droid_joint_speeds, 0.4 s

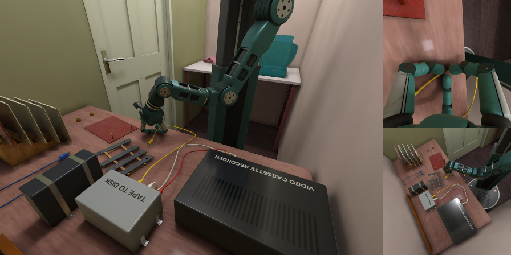R joints 89 21 88 -12 -78 165, 17 -451 6, -35 14 -93, -12 97 19, 13, tips 0 -15 137, 12 7 137, -13 7 136. Torso joints 651. Base. Camera 716 -497 438, -82 25 -52, 29 96 1

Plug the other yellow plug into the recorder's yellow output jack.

[-0.14, 0.13, 0.07, -0.06, -0.22, 0.08, 0.84, 0.000, -0.003, -0.001, 0.000, 0.000, 0.000, 0.000, 0.000, 0.000, 0.000, 0.000, 0.000, 0.000]
